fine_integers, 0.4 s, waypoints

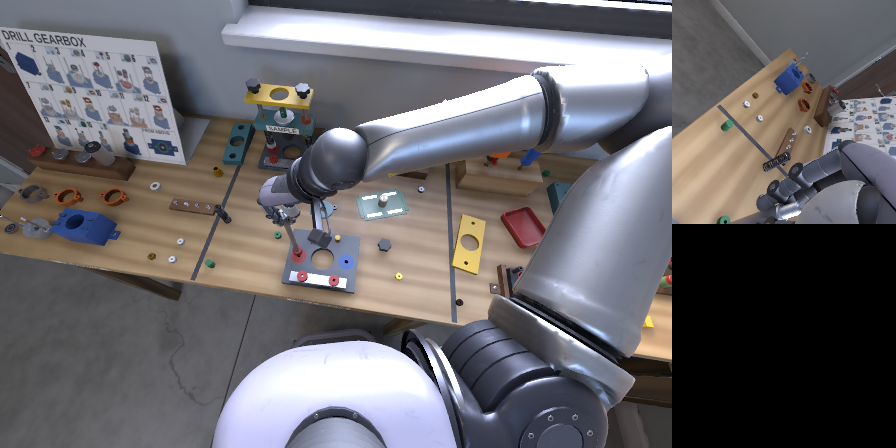R 346 62 199, 0 1 -100, 36 93 1, 4, tips 13 30 105, 21 45 106, 5 48 106, -9 34 51. Base. Head -6 63. Camera 114 -8 617, 45 -4 -89, -10 -99 0
34597,6250,19884,5800,30839,96,365,1259,3016,10469,2080,4479,10580,478,4804,10573,-866,3434,5093,0,0,0,-1004,10984

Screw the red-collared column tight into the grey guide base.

34069,6518,19899,5856,30864,19,0,1346,3786,10205,1976,4138,10460,465,4361,10361,-867,3453,5155,13,5,2,-988,10956
